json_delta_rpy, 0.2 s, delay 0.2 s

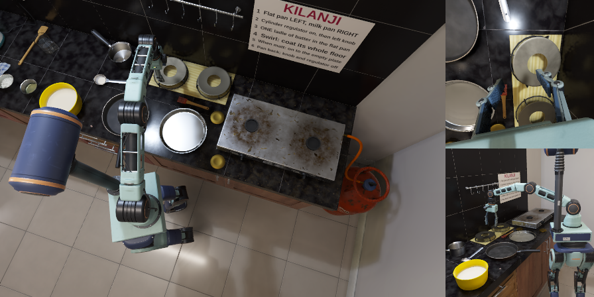R 199 697 991, 3 14 -99, 24 96 14, 80. Base. Camera 353 -149 2244, 6 28 -96, 98 -20 0

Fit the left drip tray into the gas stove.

{"arm": {"position": {"x": 3.4, "y": 4.4, "z": -18.8}, "rotation": {"roll": 0.1, "pitch": 0.4, "yaw": -0.4}}}
